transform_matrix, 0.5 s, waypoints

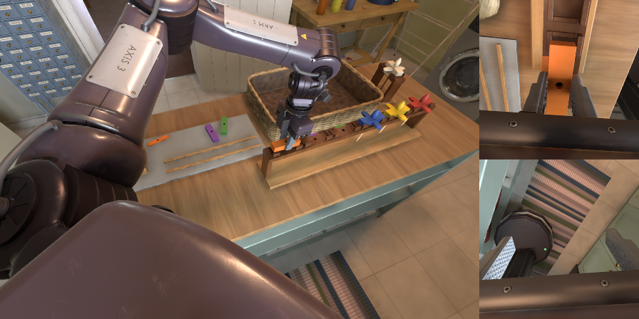R 496 -363 1176, 0 0 -100, 0 -100 0, 110. L 539 180 1045, -5 3 -100, -54 -84 0, 25. Base. Head 36 54. Camera 118 46 1541, 47 35 -81, 59 -80 0
right matrix: 1.000 -0.001 -0.003 0.496 -0.001 -1.000 -0.002 -0.363 -0.003 0.002 -1.000 1.176; gripper: 0.110
left matrix: 0.839 -0.542 -0.050 0.539 -0.541 -0.841 0.030 0.180 -0.058 0.002 -0.998 1.045; gripper: 0.025
base: 0.000 0.000 0.000
head: 0.635 0.946

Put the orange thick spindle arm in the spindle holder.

right matrix: 1.000 -0.001 -0.003 0.495 -0.001 -1.000 0.000 -0.363 -0.003 0.000 -1.000 1.176
left matrix: 0.839 -0.542 -0.049 0.537 -0.541 -0.841 0.031 0.178 -0.058 0.001 -0.998 1.037; gripper: 0.000
